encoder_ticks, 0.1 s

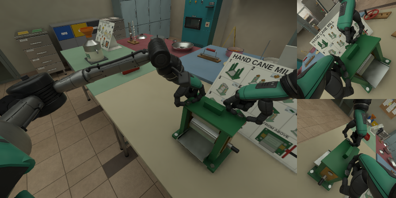R joints 82 48 -68 103 95 -69 -21, 496 -85 991, -1 -1 -100, 32 95 -1, 14, tips 17 27 107, 17 68 108, 6 44 69, -10 40 61, -22 40 54. L joints 81 49 -67 112 75 -68 14, 496 77 991, -1 1 -100, -69 72 1, 14, tips 18 -26 107, 18 -68 108, 7 -43 70, -10 -40 61, -22 -40 55. Torso joints 243. Base. Head 26 33. Camera 135 38 1306, 68 36 -64, 43 -90 -5
2985,2595,1278,3215,3133,1265,1813,14,17,27,107,17,68,108,6,44,69,-10,40,61,-22,40,54,2964,2608,1289,3327,2901,1272,2212,14,18,-26,107,18,-68,108,7,-43,70,-10,-40,61,-22,-40,55,243,0,0,2048,2341,2425

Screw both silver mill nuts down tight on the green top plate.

2992,2499,1291,3051,3280,1115,1446,13,18,28,107,17,67,107,6,44,74,-10,40,63,-21,39,58,2981,2577,1255,3398,2689,1144,2637,13,17,-27,107,18,-67,108,7,-44,74,-10,-40,64,-21,-40,59,245,0,0,2048,2341,2425
